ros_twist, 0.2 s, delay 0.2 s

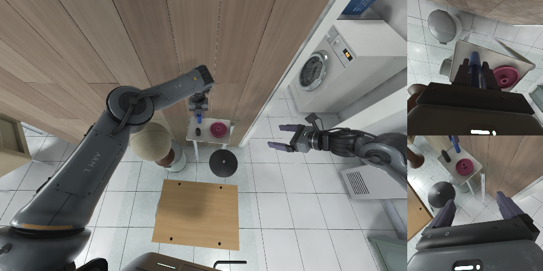R 529 -246 189, 34 62 -71, 88 -47 0, 94. L 642 125 72, 0 0 -100, 22 -97 0, 29. Base. Head 12 64. Camera 220 12 714, 43 9 -90, 20 -98 0

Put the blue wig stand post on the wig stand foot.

right_twist: {linear: {x: 0.000, y: 0.000, z: 0.000}, angular: {x: 0.00, y: 0.00, z: 0.00}}
right_gripper: {position: 0.094}
left_twist: {linear: {x: -0.007, y: -0.013, z: 0.023}, angular: {x: 0.00, y: 0.01, z: 0.04}}
left_gripper: {position: 0.019}
cmd_vel: {linear: {x: 0.000, y: 0.000}, angular: {z: 0.00}}
head: {pan: 0.00, tilt: 0.00}
